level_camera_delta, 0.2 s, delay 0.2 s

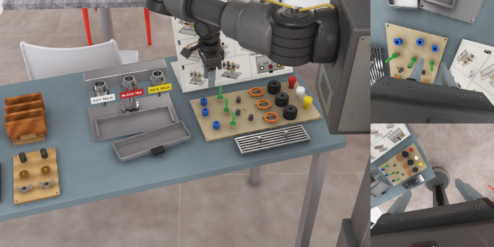R 475 684 1297, 0 100 0, 100 0 0, 110. L 51 1022 1344, 0 100 0, -25 0 97, 40. Base. Camera 1131, -2 67 74, 100 3 0

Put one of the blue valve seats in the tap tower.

R500500499 L480553500501500500500 B500500500
